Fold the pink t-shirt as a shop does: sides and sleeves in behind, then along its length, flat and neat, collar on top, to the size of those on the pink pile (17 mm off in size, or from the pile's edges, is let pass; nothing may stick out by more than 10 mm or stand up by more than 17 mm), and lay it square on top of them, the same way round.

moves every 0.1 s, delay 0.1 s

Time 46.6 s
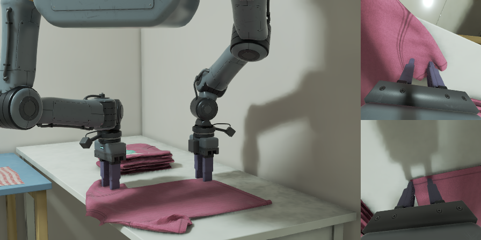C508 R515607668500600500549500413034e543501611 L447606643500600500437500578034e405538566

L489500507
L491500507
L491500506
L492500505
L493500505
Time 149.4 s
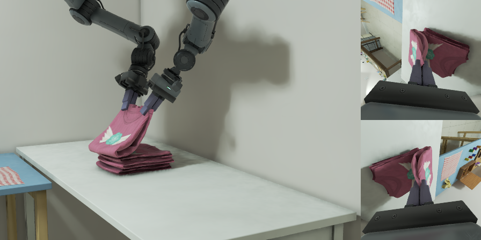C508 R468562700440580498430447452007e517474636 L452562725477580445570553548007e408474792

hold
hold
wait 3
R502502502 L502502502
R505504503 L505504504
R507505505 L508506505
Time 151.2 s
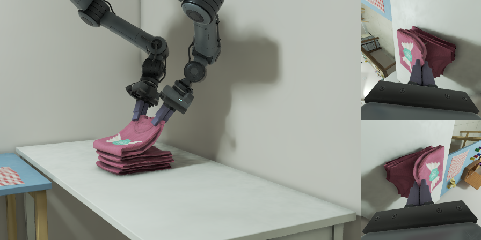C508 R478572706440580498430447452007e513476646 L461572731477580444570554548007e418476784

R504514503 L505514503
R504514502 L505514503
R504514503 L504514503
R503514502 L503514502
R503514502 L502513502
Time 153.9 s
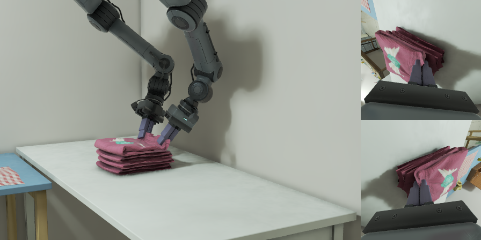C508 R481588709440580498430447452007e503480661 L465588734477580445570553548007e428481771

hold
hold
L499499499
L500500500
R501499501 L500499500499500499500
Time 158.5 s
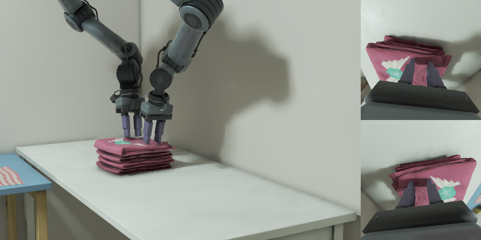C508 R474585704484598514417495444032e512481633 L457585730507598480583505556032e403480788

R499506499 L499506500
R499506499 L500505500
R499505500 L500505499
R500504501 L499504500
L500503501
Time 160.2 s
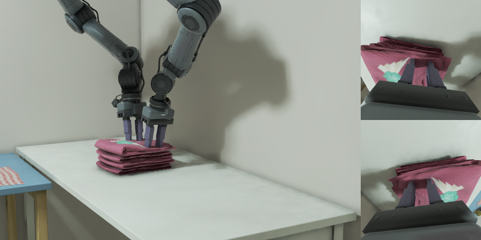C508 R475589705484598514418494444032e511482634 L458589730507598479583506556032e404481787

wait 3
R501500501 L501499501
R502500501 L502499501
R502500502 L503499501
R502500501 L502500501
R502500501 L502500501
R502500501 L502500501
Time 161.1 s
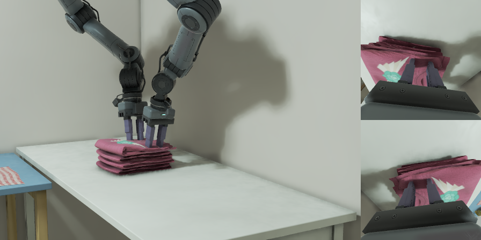C508 R476589705484598514417494444032e511482635 L459588731507598479583506556032e405481787

R502500502 L502500501
L502500502
R501500501 L502500502
R501500501 L502500501
R502500501 L502500500
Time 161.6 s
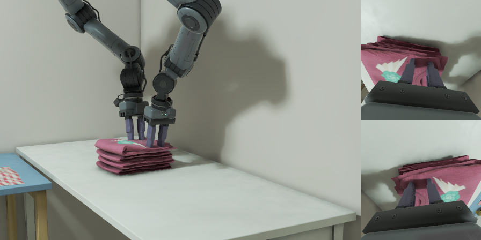C508 R477588705484598514417495444032e511482635 L460588732507598480583506556032e405481787

R502500501 L502500501
hold
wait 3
R500501501 L500501500
R500502500 L500502500
R500503500 L500503500
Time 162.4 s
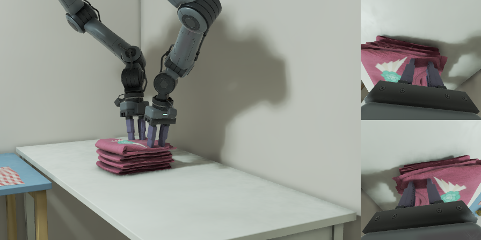C508 R477589706484598514417495444032e511482635 L460588732507598479583506556032e405481787

R500503500 L501503500
R501502501 L501502501
L502502501
R502501501
R503501502 L502501502
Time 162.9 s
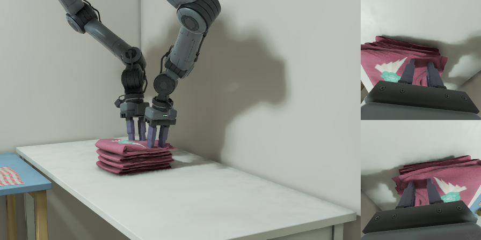C508 R477589706484598514418494444032e511482636 L460589732507598479583506556032e406481786

L503501502
R503501502 L503501502
R503501502 L503501502
R503501502 L503501503
hold
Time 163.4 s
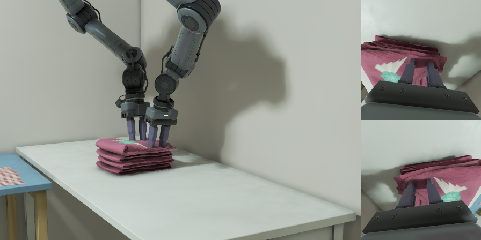C508 R478589706483598514418494444032e511482636 L461589732507598479583506555032e406481786

hold
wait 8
R501499501e502497502 L501499501
R501496501 L501497501
R501494501 L501494501
R501493500 L500493501
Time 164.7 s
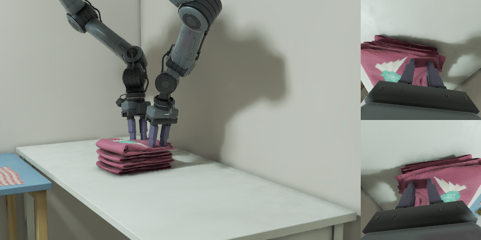C508 R479588707484598514417494444032e511481637 L461588733507598479583506556032e406481786

R501492500 L500492501e502494505
R500491500 L500491500
R500490500 L501490500
R500491500 L500491500
R500492500 L500492500
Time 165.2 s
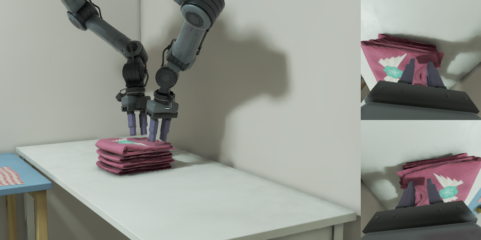C508 R479583707484598514417495444032e513479635 L462583733507598479583505556032e406478789

R500492500 L500492500
R499493500 L500493500
R500495500 L500495500
hold
R500499500 L500499499
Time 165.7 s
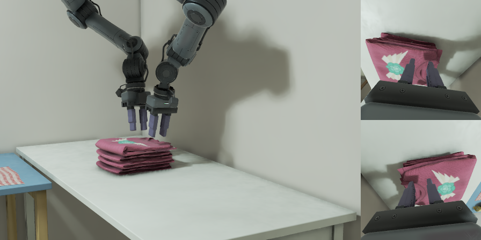C508 R479580707484598514417495444032e514478634 L462580733507598480583505556032e406477790

hold
L500500500
R499500499500500500494 L499500499500500500494
R494499497500500499500 L494500496501500500500
R488499493499500499500 L489499492
R484499490499500499500 L485499489502500500500
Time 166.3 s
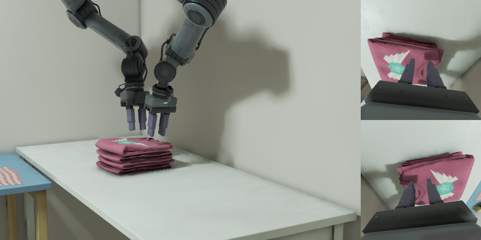C508 R477579706485598514417495444029e514478634 L460579731507598480583505556032e405477790

R483499490499500498494 L484499487502500500500
R481499489499500498500 L482499486502499500494
R480499489499500498494e497503500 L481499487502499501500
R480499489499500498500 L481499486502500501494
R481499489499500498496 L482499486503501500500
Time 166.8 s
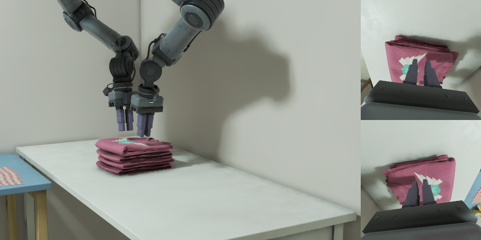C508 R467579700488599512417497444014e513480633 L450578724507598484582503556014e402479789

R480500488498500498500 L481500486503500500496
R480500488498500498500 L481501486502500500500e499505496
R481501488499500498500 L482501487502500500500
R481503488 L482502488502500501500
R481505488499500499500 L481505488502500501500
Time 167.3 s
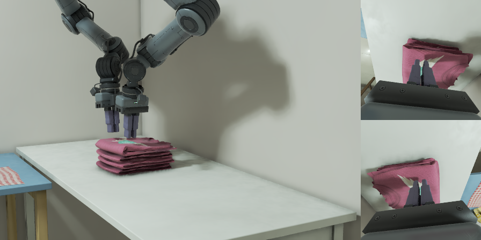C508 R456579693492599510417499444009e510484632 L441579717507599489583501556010e401482787

R484506490499500498503 L483506489502500500500
R488507492499500498503 L488506492502500500503
R493507494499500499503 L493507495501500500503
R498507497500500499503 L497507497500500500503
R499507499500500500503e500500503 L498507499500500500503
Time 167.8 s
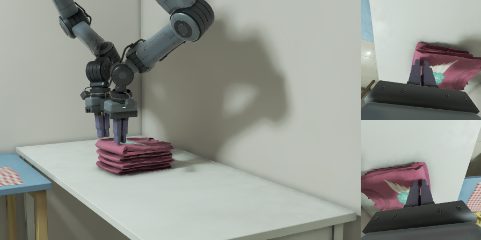C508 R450582689494599509417500444009e506487632 L434582712506599492583500556010e399486784

R499507499500500500496 L499507500500500500503
R499507500 L500507500500500500496
R499507500 L500507500
R499507500 L500507500
R500506500 L500507500500500500497
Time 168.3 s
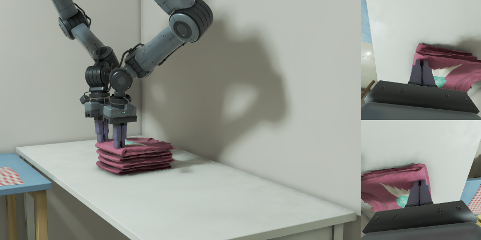C508 R449586688495599509417500444006e505488633 L433586712506599492583500556007e398487783

R500506500 L499507500
R500506499 L499506499500500500508
R500505500 L500505500
R500503500 L500503500
hold
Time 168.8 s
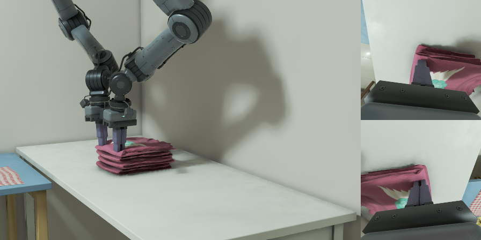C508 R449589688495599509417501444006e505489633 L433589712506599492583500556000e398488782

R500502499
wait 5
L499501499
R499501499 L498501499
L497501498
R498502498
L498501499
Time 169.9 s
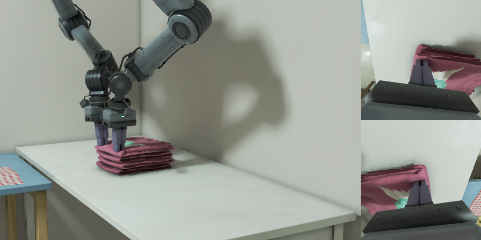C508 R449589688495599509417501444006e504489633 L433589712506599492583500556006e398488782

R499501498 L498501499
R499501499 L497501498
R498501499
R498501499 L497501499
L498501499
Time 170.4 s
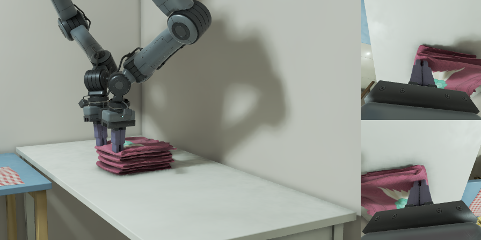C508 R448589688495599509417501444006e504489633 L432589711506599492583500556006e398488782

R499501499
hold
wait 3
R501501500 L500501501
L501501501
R502501501 L501501501
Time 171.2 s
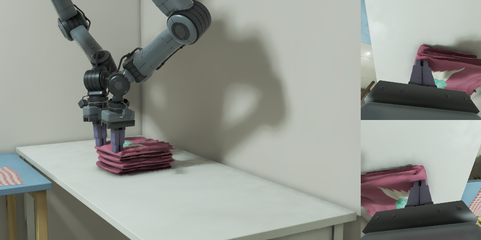C508 R448589688495599509417501444006e504489632 L432589711506599492583500556006e398488782

R502501501 L501501501e504498500
R503501502 L502501502
R504501502500500500500 L503501502
R504501502 L503502503
R504501502 L503501503
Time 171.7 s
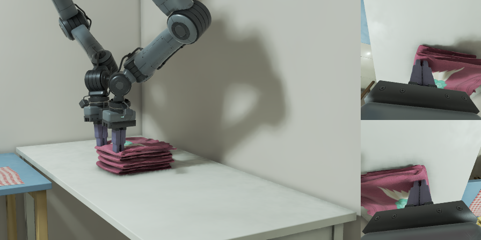C508 R449589688494599509417500444006e504489633 L433589712506599491583500556006e399488782

R504501502 L503501503
R504501502 L503501503
R504501502 L504501502
R504501502
L503501502
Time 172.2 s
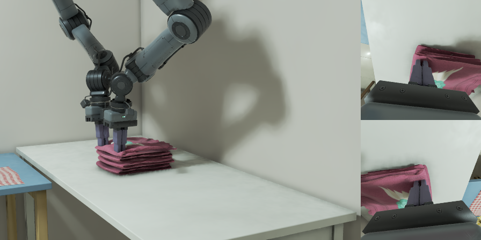C508 R449589689494599509417500444006e504489633 L434589712506599491583500556006e399487783

hold
R502501500
R502499500 L501499501
R502498500 L501498501
R502496500 L502496501
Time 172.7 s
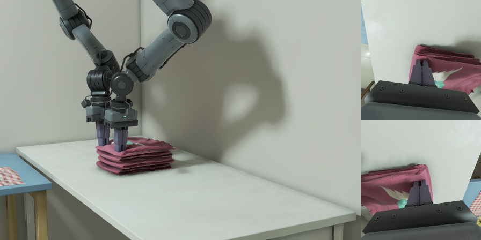C508 R450589689494599509417500444006e505489633 L434589713506599491583500556006e399487783

R501495500 L501495500
R501494500 L501494500
R500494500 L500494500
R500493501 L501493500
R501492501 L500492500
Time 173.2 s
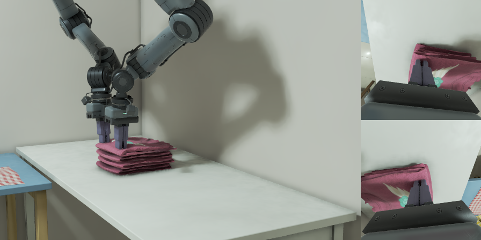C508 R450586689494599509417500444006e505488632 L435586713506599492583500556006e399487783

R502492501 L501492501
R503493502 L503493502
R506493504 L506493504
R509493506 L509493506
R511494508 L511494508
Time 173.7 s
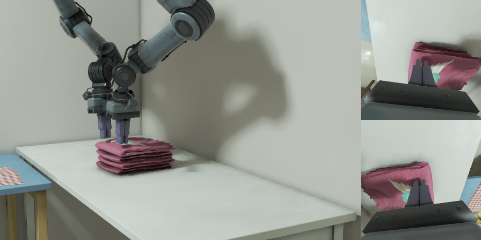C508 R452582690494599509417500444006e507487632 L436582714506599492583500556006e399485785

R511494508e506493506 L512494508
R510495507 L511495507
R509496506 L509496506
R505498503 L505498503
R502499501 L502499501
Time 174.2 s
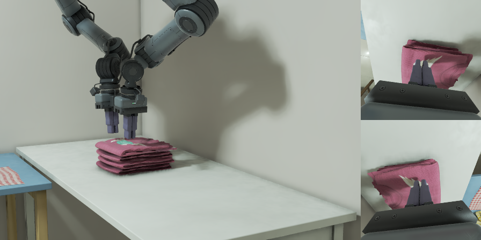C508 R458579694494599509417500444006e509484634 L442579718506599492583500556006e401483786

hold
hold
R505499503499500501540 L504499504500500501540
R511499506499500502540 L509499507499500502540
R516498508499500502540 L514499510498500502540
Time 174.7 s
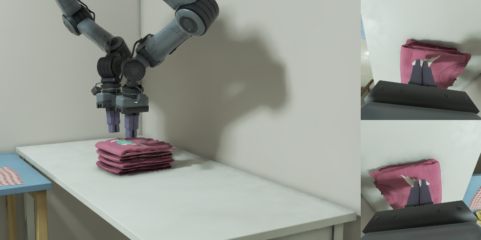C508 R458579694494599508417500444006e510483635 L442579718506599492583500556006e402483786

R516499507498500503540 L515499511498500503540e510493503
R517499508498500503540 L515498512498500503540
R518499509498500503540 L516498513498500503534
R518499509498500503528 L515499513498500503500
R519499509497500504500 L516499513498500503500
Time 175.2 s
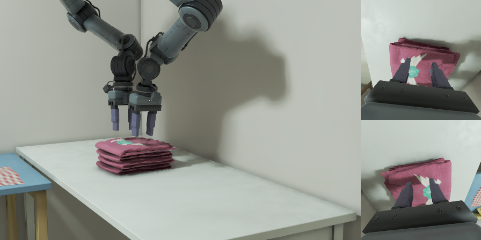C508 R468578699489599505417493444046e512481637 L450578725500599488583507556059e407480787

R520499508497500504500 L515500513497500504500
R519500508498500504500 L515500514497500504500
R518501507498500504500 L515500514497500504500
R518501507497500504500 L514501513498500504500
R519503507497500503500 L513503515498500504500
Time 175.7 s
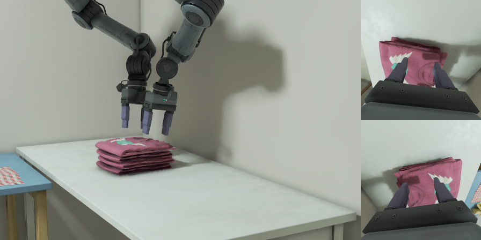C508 R477578703482598501418485444064e513478641 L458578732494598483582514556064e412478787

R519506507498500503500 L513506516498500503500
R517508506498500504500 L511508514498500503500
R513509504498500504500 L508509511498500504500
R509509502498500502500 L505509508498500503500
R505509501498500502500 L503509504498500502500
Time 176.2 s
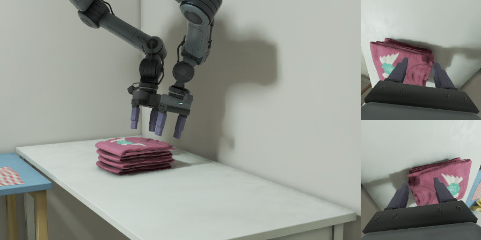C508 R487581707475597496420477445064e512477647 L465581739487597479581523555064e418477783

R501509500 L500509502
R500509500 L500509501
R500509499 L500510500
R500508500 L500509499
R500508500 L500508499
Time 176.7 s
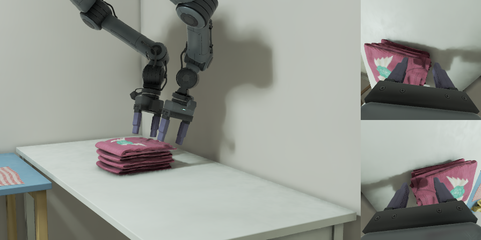C508 R489586707472596494420473446064e510479651 L466586741485596477580526554064e420479780

R500508501 L500508500
R500507500 L500508501
R500506500 L500506500
L500504499
R498501499 L499502499
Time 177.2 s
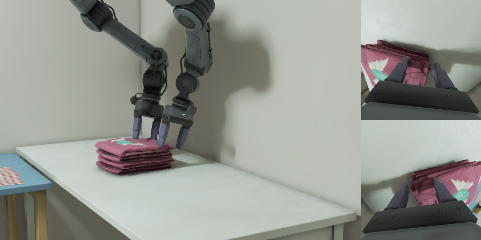C508 R489590707472596494420474446064e508480652 L466590741485596477580526554064e421480778

L498500499
R498500499 L497500499
R498500499 L497500498
R497500498 L498500498
R497500498 L498500498
